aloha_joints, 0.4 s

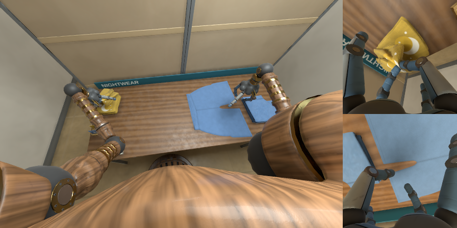R joints 88 53 -83 89 53 -96 -33, 547 -658 188, 0 0 -100, 87 49 0, 45, tips 0 -33 179, 146 0 157, 0 32 179, -146 0 158. L joints 7 21 24 93 3 -93 -35, 721 489 171, 38 0 -92, -92 8 -38, 0, tips 0 12 174, 116 0 177, 3 -7 173, -116 0 177. Torso joints 545. Base. Camera 98 -12 969, 44 -7 -89, -16 -99 0
[0.123, 0.363, 0.415, 1.622, 0.058, -1.616, -0.605, 0.00, 0.000, 0.012, 0.174, 0.116, 0.000, 0.177, 0.003, -0.007, 0.173, -0.116, 0.000, 0.177, 1.539, 0.925, -1.440, 1.561, 0.917, -1.668, -0.573, 0.23, 0.000, -0.033, 0.179, 0.146, 0.000, 0.157, 0.000, 0.032, 0.179, -0.146, 0.000, 0.158, 0.545, 0.000, 0.000, 0.000]

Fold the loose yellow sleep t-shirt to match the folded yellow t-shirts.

[0.125, 0.361, 0.416, 1.619, 0.059, -1.624, -0.605, 0.00, 0.000, -0.006, 0.161, 0.116, 0.000, 0.177, 0.000, 0.019, 0.151, -0.116, 0.000, 0.177, 1.539, 0.925, -1.440, 1.561, 0.917, -1.668, -0.573, 0.24, 0.000, -0.033, 0.179, 0.146, 0.000, 0.157, 0.000, 0.033, 0.179, -0.145, 0.000, 0.158, 0.545, 0.000, 0.000, 0.000]
